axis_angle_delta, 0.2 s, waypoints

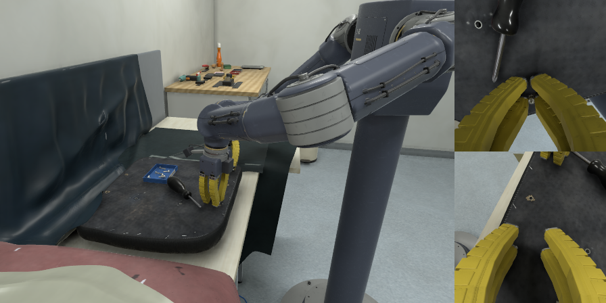R 521 3 95, 1 77 -64, 100 1 2, 31. L 559 198 84, 5 -2 -100, -46 -89 -1, 4. Camera 548 957 563, -3 -92 -39, -100 3 1

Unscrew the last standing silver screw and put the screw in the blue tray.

right position: 0.0 0.0 -0.6; rotation: -0.19 0.97 -0.18 0.6; gripper: 3.0
left position: 0.0 0.8 -0.5; rotation: 0.00 0.00 1.00 30.5; gripper: 0.0
